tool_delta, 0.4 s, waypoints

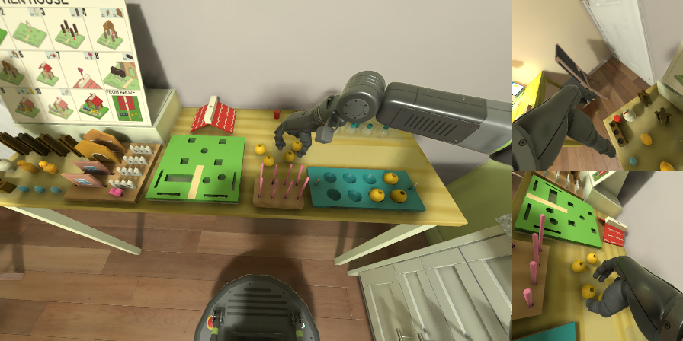R 99 394 353, 0 100 0, -81 0 58, 43, tips 15 18 124, 24 76 126, 6 76 126, -10 40 66, -22 39 59. L -712 285 273, 0 100 0, 99 0 -11, 96, tips 15 12 123, 21 -106 124, 4 -106 125, -13 -107 122, -28 -104 102. Base. Camera 1243, 0 82 58, 100 0 0

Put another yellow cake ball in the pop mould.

R500500523500500500491t500507500i500494500m500494500r500500500l500500500 L500500500 B500500500
